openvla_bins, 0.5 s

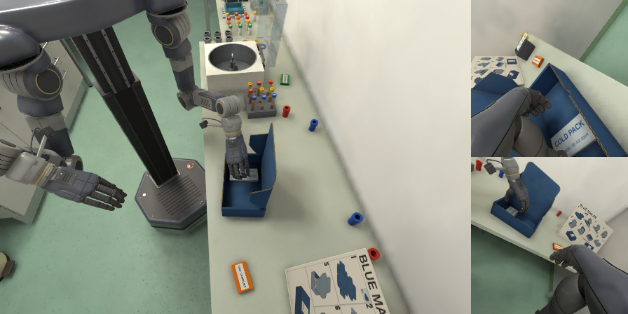R -374 107 639, 9 57 82, 99 3 -13, 96, tips 15 -12 123, 21 106 124, 4 106 125, -12 107 122, -28 104 102. L 10 37 879, 26 54 80, 4 -83 55, 75, tips 15 -2 124, 21 -92 125, 4 -91 125, -12 -91 122, -28 -93 108. Base. Camera 838, 0 -57 -82

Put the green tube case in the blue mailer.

128 128 128 128 128 128 255 128 128 128 128 128 128 128 128 128 128 128 128 128 128 128 91 95 108 122 111 140 198 128 128 128 128 128 128 128 128 128 128 128 128 128 128 128 128 128 128
